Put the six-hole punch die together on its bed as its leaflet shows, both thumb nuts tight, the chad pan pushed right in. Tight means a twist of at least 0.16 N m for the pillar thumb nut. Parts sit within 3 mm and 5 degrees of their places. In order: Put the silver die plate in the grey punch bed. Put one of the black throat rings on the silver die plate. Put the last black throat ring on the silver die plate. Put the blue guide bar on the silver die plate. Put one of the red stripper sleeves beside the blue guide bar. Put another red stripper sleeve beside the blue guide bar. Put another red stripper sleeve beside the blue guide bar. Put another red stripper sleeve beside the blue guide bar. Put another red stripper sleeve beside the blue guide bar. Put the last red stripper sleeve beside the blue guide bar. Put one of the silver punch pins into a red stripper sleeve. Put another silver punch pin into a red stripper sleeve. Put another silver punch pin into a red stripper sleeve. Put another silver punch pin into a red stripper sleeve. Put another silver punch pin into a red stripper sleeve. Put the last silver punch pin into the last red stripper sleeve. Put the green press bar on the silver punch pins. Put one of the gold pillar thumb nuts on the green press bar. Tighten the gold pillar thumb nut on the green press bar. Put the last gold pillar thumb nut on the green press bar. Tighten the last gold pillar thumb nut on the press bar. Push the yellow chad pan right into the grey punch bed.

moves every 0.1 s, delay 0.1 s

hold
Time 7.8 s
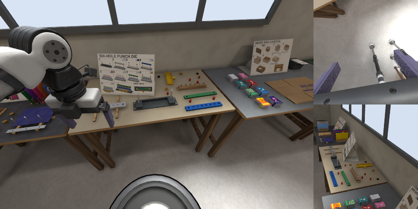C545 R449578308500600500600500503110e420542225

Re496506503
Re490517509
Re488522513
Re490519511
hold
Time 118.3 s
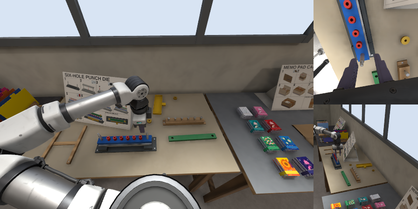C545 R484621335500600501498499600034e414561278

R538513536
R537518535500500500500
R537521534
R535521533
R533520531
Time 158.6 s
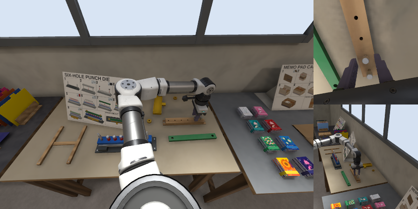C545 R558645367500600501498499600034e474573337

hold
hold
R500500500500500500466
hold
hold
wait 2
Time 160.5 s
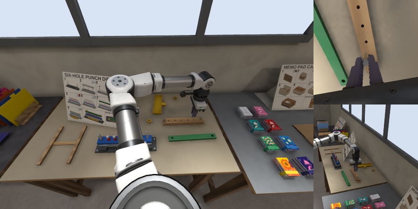C545 R551634364500600501498499600012e469568334

R453488479e454495475
R452489479e456495472
R452489479e458494469
R452488479
R452489478
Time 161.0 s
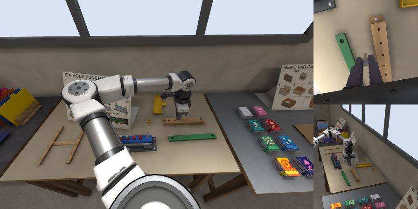C545 R526628353500600501498499600012e444563321

R452489479
R452489479
R453489479
R453489479
R452490479
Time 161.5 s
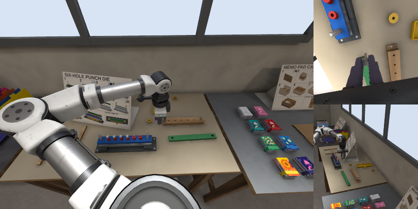C545 R500622342500600501498499600012e424561298

R452492479
R454494480
R457497481
R465503485
R474510489
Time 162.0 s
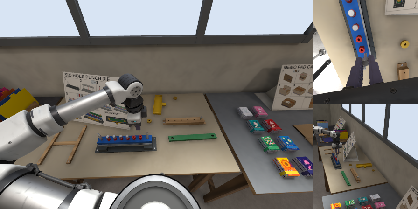C545 R476619332500600501498499600012e412563271

R486514494
R495514497
R499511499
R500507500
hold
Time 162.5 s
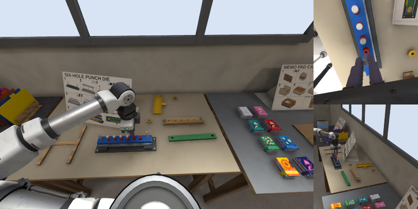C545 R470625329499600500498500600012e409567263

hold
hold
R500502501
R500503501
R500505501
R500507500
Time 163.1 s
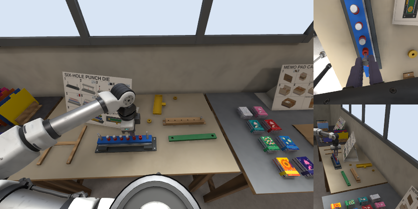C545 R471626330500600500498500600012e409567263

R500510500
R500511500
R500512500
R500511500
R500509500
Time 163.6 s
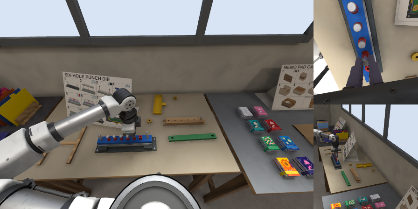C545 R471632330499600500498500600012e409570264

R500507500
R500505500
hold
R500501500
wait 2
R500501500500501500516
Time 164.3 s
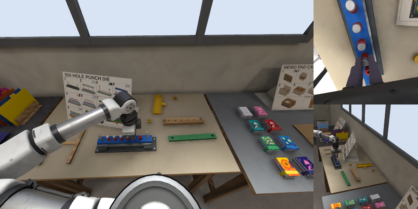C545 R471635330499600500498499600012e409571264

hold
hold
hold
hold
hold
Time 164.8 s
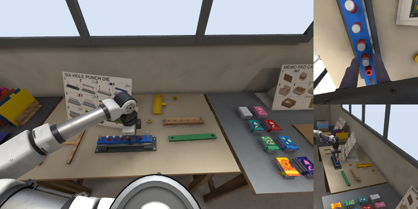C545 R471635330499600500499500600028e409571264

R500496500
R500489500
R505479502500500500506
R514471505
R526470510
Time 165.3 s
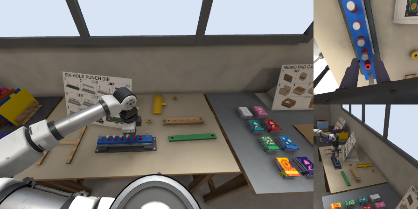C545 R472629330499600501499499600029e409569264

R538475515
R547485519
R551496521
R552504521
R552509520
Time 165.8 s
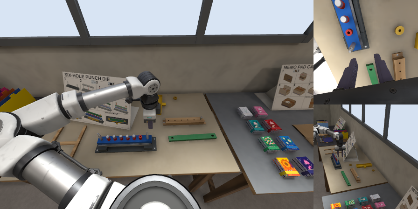C545 R495620339499600501499499600034e418561286

R552510520e533503552
R551510521
R551510521
R551510520
R552511520
